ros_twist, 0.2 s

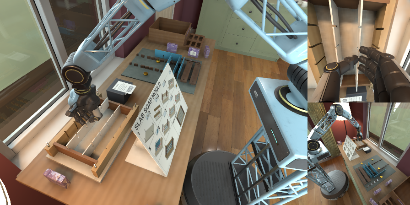R 860 49 111, 10 -4 -99, 96 -25 11, 0, tips 0 -12 175, 30 9 177, 0 9 178, -30 9 177. Base. Camera 549 500 726, 4 -70 -72, -99 -12 6

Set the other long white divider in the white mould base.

twist: {linear: {x: -0.002, y: 0.000, z: -0.026}, angular: {x: 0.00, y: 0.00, z: 0.00}}
gripper: {position: 0.000}
thumb: {thumb_x: 0.000, thumb_y: 0.000, thumb_z: 0.000}
index: {index_x: 0.000, index_y: 0.000, index_z: 0.000}
middle: {middle_x: 0.000, middle_y: 0.000, middle_z: 0.000}
ring: {ring_x: 0.000, ring_y: 0.000, ring_z: 0.000}
cmd_vel: {linear: {x: 0.000, y: 0.000}, angular: {z: 0.00}}
